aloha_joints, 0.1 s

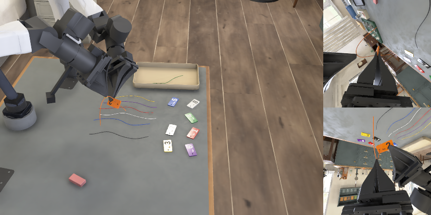R joints 50 -5 99 45 102 -1, 325 -39 200, 57 36 -73, -67 72 -16, 0. L joints 31 -11 134 -6 59 33, 323 13 148, 38 -83 -40, 48 55 -69, 2. Camera 639 -766 795, -16 75 -64, 98 21 1
[0.545, -0.184, 2.346, -0.102, 1.026, 0.578, 0.03, 0.873, -0.091, 1.734, 0.777, 1.779, -0.015, 0.00]

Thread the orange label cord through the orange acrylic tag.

[0.565, -0.184, 2.297, -0.004, 1.070, 0.532, 0.00, 0.836, -0.076, 1.762, 0.736, 1.695, -0.019, 0.00]
